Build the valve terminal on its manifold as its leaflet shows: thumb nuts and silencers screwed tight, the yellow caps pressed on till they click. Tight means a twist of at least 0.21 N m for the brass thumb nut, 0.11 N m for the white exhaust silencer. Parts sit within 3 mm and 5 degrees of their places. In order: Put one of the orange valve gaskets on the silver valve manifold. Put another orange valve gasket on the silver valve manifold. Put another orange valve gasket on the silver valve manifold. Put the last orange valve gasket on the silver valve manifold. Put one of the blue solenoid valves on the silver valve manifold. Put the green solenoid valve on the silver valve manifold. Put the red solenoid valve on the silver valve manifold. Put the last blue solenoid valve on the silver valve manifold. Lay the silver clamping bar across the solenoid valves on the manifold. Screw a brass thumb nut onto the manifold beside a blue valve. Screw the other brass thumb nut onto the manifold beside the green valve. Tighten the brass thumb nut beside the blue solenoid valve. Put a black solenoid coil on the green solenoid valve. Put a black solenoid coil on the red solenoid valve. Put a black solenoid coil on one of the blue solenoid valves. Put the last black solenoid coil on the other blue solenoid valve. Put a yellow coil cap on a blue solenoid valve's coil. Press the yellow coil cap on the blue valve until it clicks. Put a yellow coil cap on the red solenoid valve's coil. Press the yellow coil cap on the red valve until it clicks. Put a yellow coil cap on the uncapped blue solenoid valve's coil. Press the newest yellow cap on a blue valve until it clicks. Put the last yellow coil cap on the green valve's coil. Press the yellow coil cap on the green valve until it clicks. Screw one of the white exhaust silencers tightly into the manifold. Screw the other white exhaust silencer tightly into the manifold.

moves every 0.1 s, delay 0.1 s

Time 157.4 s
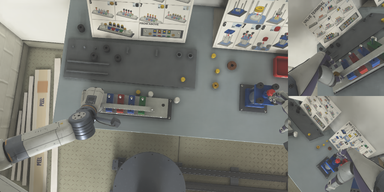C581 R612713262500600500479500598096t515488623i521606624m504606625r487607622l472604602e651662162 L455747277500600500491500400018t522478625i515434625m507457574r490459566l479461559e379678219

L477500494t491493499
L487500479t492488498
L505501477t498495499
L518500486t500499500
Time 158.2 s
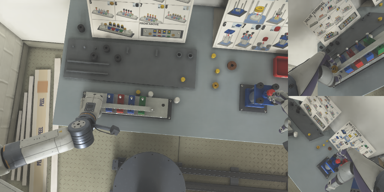C581 R612713262500600500479500598096t515488623i521606624m504606625r487607622l472604602e651662162 L456747271500600500491500400018t515474624i514426626m507457574r490459566l479461559e377678216

L491500513i501507499
L487500508i500502500
L490500503i499499500
L495500501i499498500
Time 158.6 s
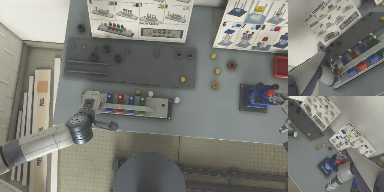C581 R612713262500600500479500598096t515488623i521606624m504606625r487607622l472604602e651662162 L453747275500600500491500400014t515475625i516434625m507457574r490459566l479461559e377678217

hold
Lt500500499
hold
L500496500
L501487500
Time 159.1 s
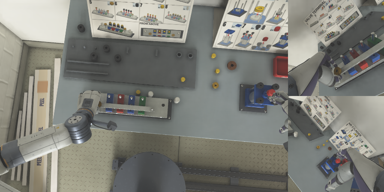C581 R612713261500600500479500598096t515488623i521606624m504606625r487607622l472604602e651662162 L453747275500600500491500400016t515475624i515432625m507457574r490459566l479461559e377677216

L511477502500501500500t499504500i500494500
L526471504500503500500t500504500e510499522
L543475508500505500500e521506539
L556486510500507500500i500499500
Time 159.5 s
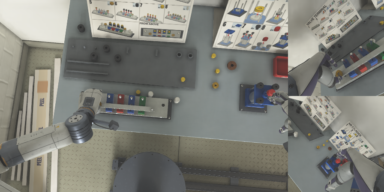C581 R612713261500600500479500598096t515488623i521606624m504606625r487607622l472604602e651662162 L457739275500600500490500401020t515478624i515428625m507457574r490459566l479461559e378677219

L564497512500508500500
L567503512500508500500
L567504512500508500500e553519549
L566505511500508500500e554514544
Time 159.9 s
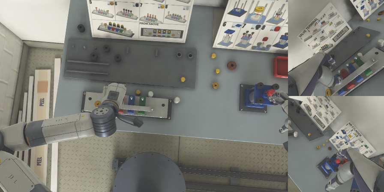C581 R612713262500600500479500598096t515488623i521606624m504606625r487607622l472604602e651662162 L480736280500600500480500402022t515479624i515427625m507457574r490459566l479461559e392684238

L567505511500508500500e556512539
L566505511500508500500e557511533
L567504511500508500500e558509528
L566504511501508500500e558508523
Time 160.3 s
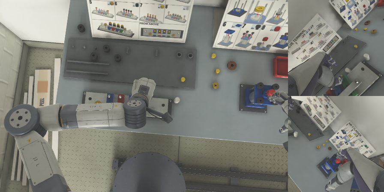C581 R612713261500600500479500598096t515488623i521606624m504606625r487607622l472604602e651662162 L505738284500600500470500405022t515479624i515427625m507457574r490459566l479461559e414689254

L566505511501508499500e558507518
L566505512501508499500e558503515
L567505512500508499500
L566504512500508500500
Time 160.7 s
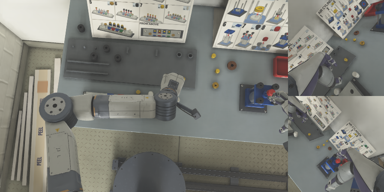C581 R612713261500600500479500598096t515488623i521606624m504606625r487607622l472604602e651662162 L531740289500600500459500409022t515479624i515427625m507457574r490459566l479461559e437691262

L565504511500508500500
L565504512501508499500
L562510511501508499500e558500494
L557518511501507499500e556501490
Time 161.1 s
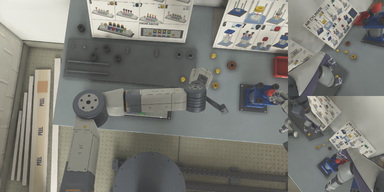C581 R612713261500600500479500598096t515488623i521606624m504606625r487607622l472604602e651662162 L556742293499600499450499413022t515479624i515427625m507457574r490459566l479461559e461691263

L546528509501506499500e547506487
L532538507501504499500e536512485
L517540504e523516486
L507534502
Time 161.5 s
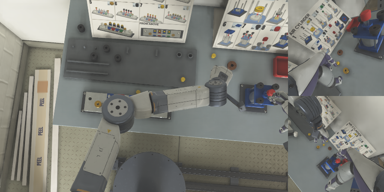C581 R612713261500600500479500598096t515488623i521606624m504606625r487607622l472604602e651662162 L575751297499600500443499418022t515479624i515427625m507457574r490459566l479461559e480693259

L501522501
L499512501
hold
L499501500500500500500
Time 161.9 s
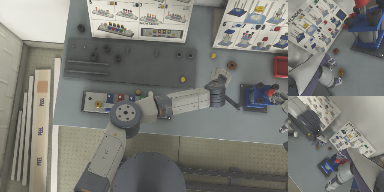C581 R612713261500600500479500598096t515488623i521606624m504606625r487607622l472604602e651662162 L577761297500600500442500418022t515479624i515427625m507457574r490459566l479461559e483697256

hold
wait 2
L500505501
L501511501
L501514500
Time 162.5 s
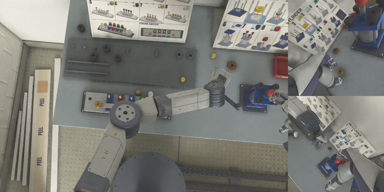C581 R612713261500600500479500598096t515488623i521606624m504606625r487607622l472604602e651662162 L577762297500600500442500418022t515479624i515427625m507457574r490459566l479461559e483698256

L501512500t500495500i500505500
L500508500t500489500i500511500
L500505500t500489500i501511500
Lt500499500i500502500
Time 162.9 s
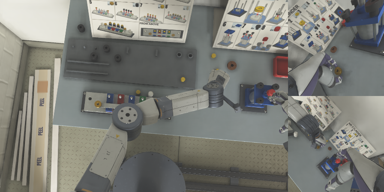C581 R612713261500600500479500598096t515488623i521606624m504606625r487607622l472604602e651662162 L577766297500600500442500418016t515475624i515431625m507457574r490459566l479461559e485700254

Lt500496498i501505498m500500499r500500499l500500499
Lt501491497i502510496m500500497r500500497l500500497
Lt501489497i502511497l501500497
Lt501488497i501511497m500500497r500500497
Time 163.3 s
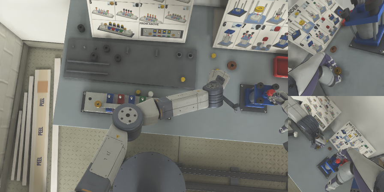C581 R612713261500600500479500598096t515488623i521606624m504606625r487607622l472604602e651662162 L577767297500600500442500418012t515473624i516434625m507457573r490459565l479461558e485700254

Lm500500497r500500497l501499498
Lm500500497l500500498
Lm500500497r500500497l500500498
Lm500500497r500500497l500500498
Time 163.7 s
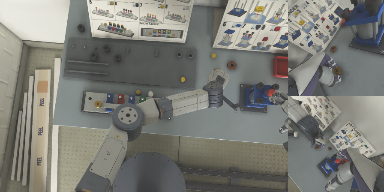C581 R612713261500600500479500598096t515488623i521606624m504606625r487607622l472604602e651662162 L577767297500600500442500418012t515472624i515435625m507457568r490460561l479461555e485700254

L500495500
L499488500m500500497r500499497l500499498
L495474498
L488460495e478483516
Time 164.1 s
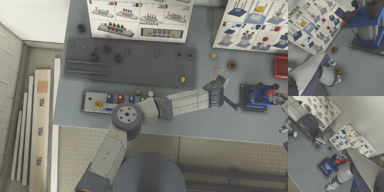C581 R612713261500600500479500598096t515488623i521606624m504606625r487607622l472604602e651662162 L577764297500600500442500418012t515472624i515435625m507457565r490459558l479460552e484699254

L476454491t502489497m500499498r499499499l500499499e465481520
L461459486e452484520
L449470481499500500500
L442478479m500499500r500498499l500499500
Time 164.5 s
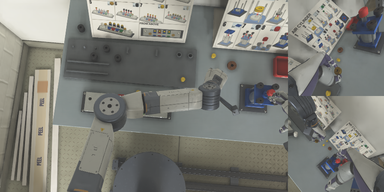C581 R612713261500600500479500598096t515488623i521606624m504606625r487607622l472604602e651662162 L566748293500600501442501418012t516472624i515435625m507456563r490458556l478459551e472693261

L441485478
L439488477e439494501
L439488477
L439488477
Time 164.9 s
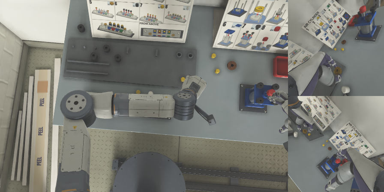C581 R612713262500600500479500598096t515488623i521606624m504606625r487607622l472604602e651662162 L544742285501600501442501418012t516472624i515435625m507455563r490457556l478458551e448692263

L440488477
L441489477
L443492478e443490481
L446499479e446490478
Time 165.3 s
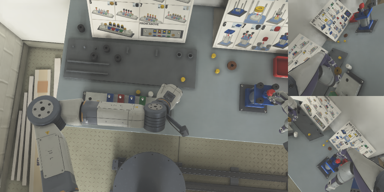C581 R612713261500600500479500598096t515488623i521606624m504606625r487607622l472604602e651662162 L521737276501600501442501418012t516472624i515435625m507455563r490457556l478458551e426690259

L458506484e458495479
L473514490
L489513496
L497508499
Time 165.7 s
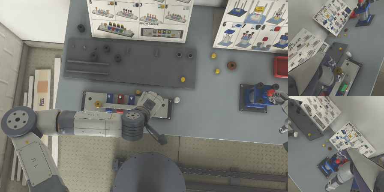C581 R612713261500600500479500598096t515488623i521606624m504606625r487607622l472604602e651662162 L507740270501600500442500418012t516472624i515435625m507455563r490457556l478458551e409688251

L500503500
L500501500499500500500
hold
hold
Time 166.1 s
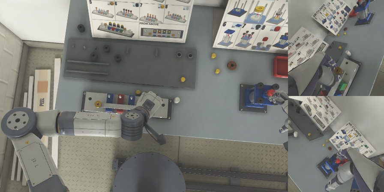C581 R612713261500600500479500598096t515488623i521606624m504606625r487607622l472604602e651662162 L507741270500600499442500418012t516472624i515435625m507455563r490457556l478458551e408689250

hold
hold
L500501500
L500502499
L500504499t500489497
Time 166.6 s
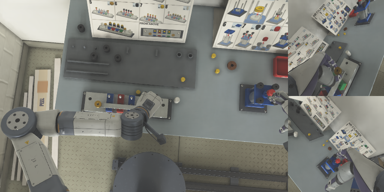C581 R612713261500600500479500598096t515488623i521606624m504606625r487607622l472604602e651662162 L507741270500600499442500418012t516472624i515435625m507455563r490457556l478458551e408689250

L500506500
L500507500
L500506500
L500506500
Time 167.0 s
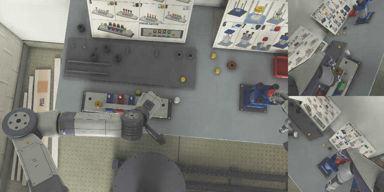C581 R612713261500600500479500598096t515488623i521606624m504606625r487607622l472604602e651662162 L507744270500600499442499418012t515472623i515435625m507455563r490457556l478458551e408690250

L500506500
hold
L500502500
L500500500
hold
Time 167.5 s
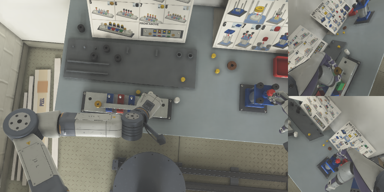C581 R612713261500600500479500598096t515488623i521606624m504606625r487607622l472604602e651662162 L507745270500600499442500418012t515472623i515435625m507455563r490457556l478458551e408691249

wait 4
Lt501494499i501506499
L500499500t500499500i500501500
Lt500501500i500499500
L499500501
L494501504501500501500t500499500i500501500
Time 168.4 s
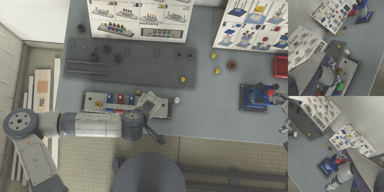C581 R612713261500600500479500598096t515488623i521606624m504606625r487607622l472604602e651662162 L507745270500600499442500418014t515473624i515433625m507455563r490457556l478458551e408691249

L488501507
L484500503
L485500496m500501502r500501502l500501501
L498500489t500501500i500499500m500502504r500502503l501502503
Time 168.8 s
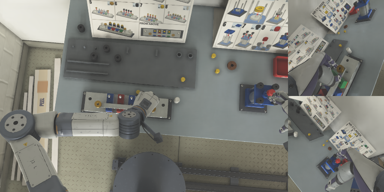C581 R612713261500600500479500598096t515488623i521606624m504606625r487607622l472604602e651662162 L503745271499600500442500418013t515472624i515434625m507455563r490457556l478458551e405690248

L512500486t500502500i500498500m500501508r500502507l501503504
L520500483r500500504l501501505
L522500480r500500504
L523501494i502509499m499500502l500500503
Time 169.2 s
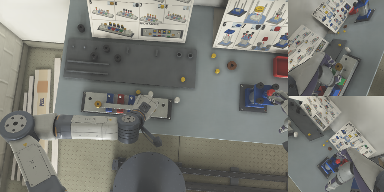C581 R612713262500600500479500598096t515488623i521606624m504606625r487607622l472604602e651662162 L504745268500600501443500418019t515474624i513424626m507456570r490459561l479461555e407692248

L521500511i502512499m499500502e521500513
L507500522r500501501
L491500521i500501500m500500502r500501501l500500501
L482501520i499498500r500500502
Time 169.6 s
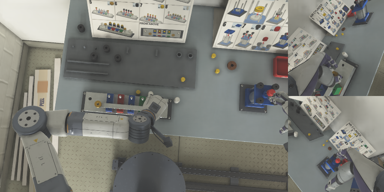C581 R612713261500600500479500598096t515488623i521606624m504606625r487607622l472604602e651662162 L512745269499600500442500418014t515474624i515434625m506456572r490459563l478461558e414693252

L480500519t496498500r500500502
L477500505t492492499i500499500
L478500488t494489499r500501501
L492501478
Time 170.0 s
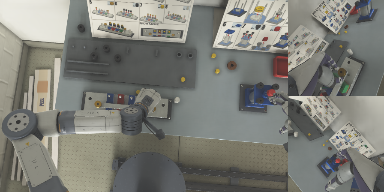C581 R612713261500600500479500598096t515488623i521606624m504606625r487607622l472604602e651662162 L504745274499600500443500418019t515478625i515432625m506457573r490459565l478461559e407690249

L509500479t501500500m500500501l501500501
L519500480e517507510
L521500481
L523501495i502511499
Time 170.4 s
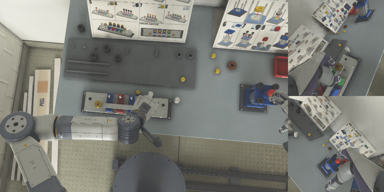C581 R612713262500600500479500598096t515488623i521606624m504606625r487607622l472604602e651662162 L504745267500600501443500418019t514474624i513423626m506457574r490460566l479461559e407692248

L521500513i501513498
L507499522i500505499
L491500521i499500500
L481501519i500498501
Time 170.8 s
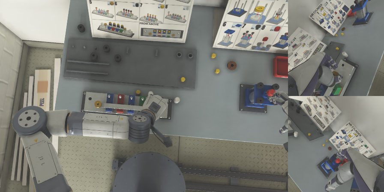C581 R612713261500600500479500598096t515488623i521606624m504606625r487607622l472604602e651662162 L512745269499600500442500418014t515475624i515434625m506457574r490460566l479461560e414693252

L480500519
L477500505t491493499
L478500488t494489499
L492501478t498495500
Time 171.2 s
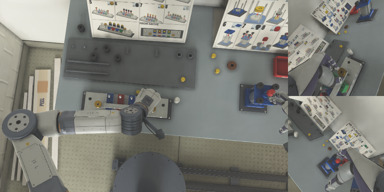C581 R612713261500600500479500598096t515488623i521606624m504606625r487607622l472604602e651662162 L504745274499600500443500418019t515478625i515432626m506457574r490460566l479461560e407691248

L510499479t501499500e508505504
L519500481t502501500e517508510
L521501481t502502500e519508510
L523501495i502510499e521506512
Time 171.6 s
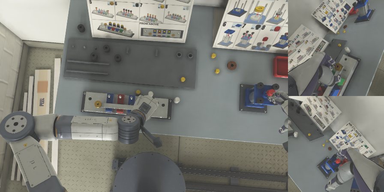C581 R612713262500600500479500598096t515488623i521606624m504606625r487607622l472604602e651662162 L504745268500600501443500418019t514473624i513423626m506457574r490460566l479461560e407692248

L521500512i502512498
L507499522
L491500521i500501500
L481501520i499498501
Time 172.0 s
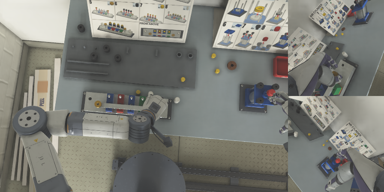C581 R612713261500600500479500598096t515488623i521606624m504606625r487607622l472604602e651662162 L512745269499600500442500418015t515475624i516434625m506457574r490460566l479461560e414693252

L480500519t495497500
L477500505t491492499
L479500487t493489498
L493501477t499496499
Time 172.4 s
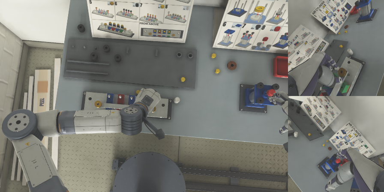C581 R612713261500600500479500598096t515488623i521606624m504606625r487607622l472604602e651662162 L504745274499600500443500418018t515477625i515432626m506457574r490460566l479461560e407691248

L509500479t501500500
L518500481e516508509
L520501481i501504499e519507510
L523501495t501501500i502511498
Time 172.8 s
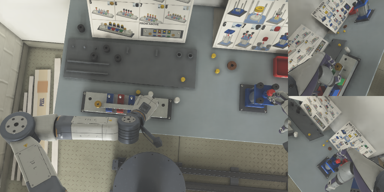C581 R612713262500600500479500598096t515488623i521606624m504606625r487607622l472604602e651662162 L504745267500600501443500418019t514474624i513423627m506457574r490460566l479461560e407693247

L522500512i502513498
L507499522i501506499
L491500521i500500501
L481501519
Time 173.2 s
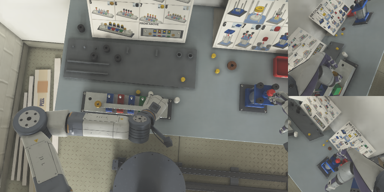C581 R612713261500600500479500598096t515488623i521606624m504606625r487607622l472604602e651662162 L512745269499600500442500418015t515475624i515434625m506457574r490460566l479461560e414694251

L480500519i499498500
L477500505t492492499
L479500488t494489499
L493501478t498496499e490501493
